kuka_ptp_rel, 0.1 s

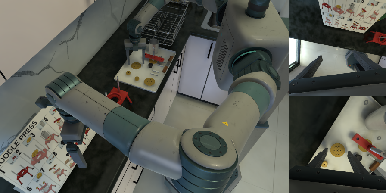R joints 66 59 -92 109 -110 73 -43, 514 -354 898, 0 0 -100, -99 -11 0, 82. L joints 124 55 -122 96 -72 86 -145, 599 411 1231, 0 0 -100, 0 -100 0, 128. Torso joints 854. Camera 397 749 1891, 3 -64 -77, -100 -6 0

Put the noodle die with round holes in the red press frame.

R: PTP_REL {A1 -0.30, A2 -0.16, A3 -0.12, A4 -0.27, A5 -0.26, A6 -0.32, A7 0.01}
